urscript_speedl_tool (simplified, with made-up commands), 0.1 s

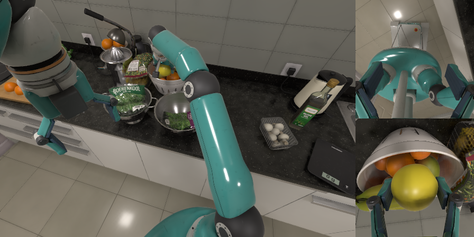R -62 460 703, 2 87 48, -97 -10 22, 65. L -170 263 184, 0 100 0, 73 0 69, 96. Camera 1509, 0 77 64, 100 0 0

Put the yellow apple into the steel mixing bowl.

right: speedl(in_tool([0.101, -0.065, -0.153, 0.07, 0.30, 0.00]), a=5)
right: rq_move(96)
left: speedl(in_tool([0.000, 0.000, 0.000, 0.00, 0.00, 0.00]), a=5)
left: rq_move(0)
